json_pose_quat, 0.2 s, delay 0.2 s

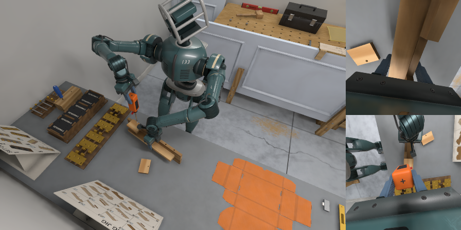R 448 -86 352, -1 20 -98, 100 9 1, 42. L 496 51 61, 3 0 -100, -99 17 -3, 58. Base. Camera 929 385 1067, -54 -26 -80, -46 89 2
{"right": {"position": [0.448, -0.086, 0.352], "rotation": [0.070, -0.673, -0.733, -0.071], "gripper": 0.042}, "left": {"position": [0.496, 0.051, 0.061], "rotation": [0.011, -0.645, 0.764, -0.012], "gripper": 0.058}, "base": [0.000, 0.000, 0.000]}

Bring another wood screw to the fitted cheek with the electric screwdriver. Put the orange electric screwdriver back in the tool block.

{"right": {"position": [0.449, -0.085, 0.341], "rotation": [0.070, -0.672, -0.733, -0.070], "gripper": 0.032}, "left": {"position": [0.494, 0.052, 0.056], "rotation": [0.014, -0.644, 0.765, -0.010], "gripper": 0.018}}
